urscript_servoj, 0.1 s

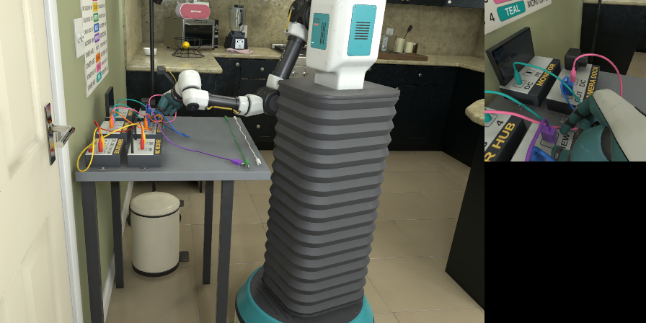R joints 18 -2 83 -48 -82 119, 524 -350 918, 56 -17 -81, -30 -95 0, 8, tips 15 31 124, 15 63 125, 6 43 74, -10 40 66, -21 39 59. Torso joints 415. Base. Camera 943 1206 1338, -43 -84 -34, -90 44 6
servoj([0.3068, -0.0323, 1.4486, -0.8370, -1.4250, 2.0825])
rq_move(235)
set_thumb([0.015, 0.031, 0.124])
set_index([0.015, 0.063, 0.125])
set_middle([0.006, 0.043, 0.074])
set_ring([-0.010, 0.040, 0.066])
set_little([-0.021, 0.039, 0.059])
set_torso([0.415])
set_base([0.000, 0.000, 0.0000])

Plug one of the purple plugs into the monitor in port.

servoj([0.3157, -0.0179, 1.4384, -0.8192, -1.4174, 2.0759])
rq_move(234)
set_ring([-0.010, 0.040, 0.065])
set_little([-0.021, 0.040, 0.059])
set_base([0.000, 0.000, -0.0001])
